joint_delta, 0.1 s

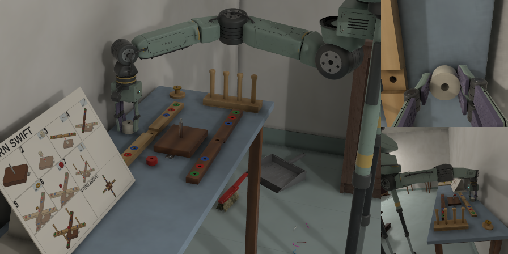R joints 15 97 -101 66 -79 83 -42, 839 190 27, 0 0 -100, 100 3 0, 37. Torso joints 617. Base. Camera -57 1765 898, 36 -82 -44, -92 -39 -1

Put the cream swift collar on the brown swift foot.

R504520512506512518502463 B500500500
